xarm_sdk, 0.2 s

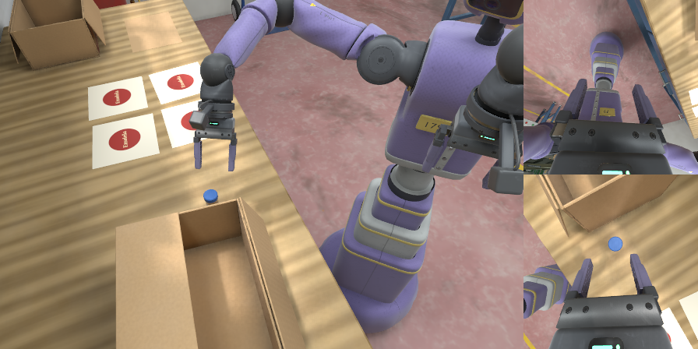R 343 -410 136, 56 16 -81, 34 -94 5, 56. L 328 -11 279, 0 0 -100, 0 -100 0, 68. Camera 711 -131 645, -57 -27 -77, -40 91 -2
right.set_servo_cartesian([343.0, -409.9, 136.2, 176.4, -35.4, 21.7])
right.set_gripper_position(696)
left.set_servo_cartesian([328.1, -11.3, 279.4, -179.9, 0.1, 0.1])
left.set_gripper_position(850)

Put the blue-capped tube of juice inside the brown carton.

right.set_servo_cartesian([351.4, -416.9, 127.6, 179.4, -31.6, 16.0])
left.set_servo_cartesian([327.9, -11.2, 279.4, -179.9, 0.0, 0.1])
